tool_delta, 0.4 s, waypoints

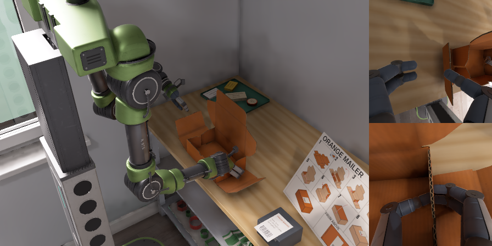R 152 1281 1341, 55 76 35, 52 2 -85, 0, tips 0 -3 124, 12 11 131, -12 11 132. L -62 1183 1666, 53 84 -12, 34 -34 -88, 48, tips 0 33 129, 12 -32 130, -12 -32 131. Base. Camera 1296, -4 60 80, 100 6 0

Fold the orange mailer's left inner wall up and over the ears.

R491498507503505499500t500511493i500483491m500482489 L500500501502500500501t500500500i500499500m500499501 B499500500
